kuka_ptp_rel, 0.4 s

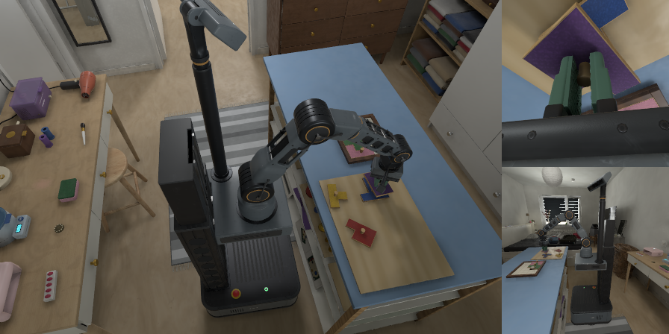R joints 1 24 102 -2 54 -66, 516 -32 83, 0 0 -100, -91 40 0, 13. Torso joints 444. Base. Camera -7 -612 1070, 5 59 -81, 99 -13 -3

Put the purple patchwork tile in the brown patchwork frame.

PTP_REL {A1 -10.57, A2 7.48, A3 -12.24, A4 0.60, A5 4.45, A6 11.83}
GRIP(0.0)
SET_base({forward 0.3, left 0.0, turn_left -0.07})
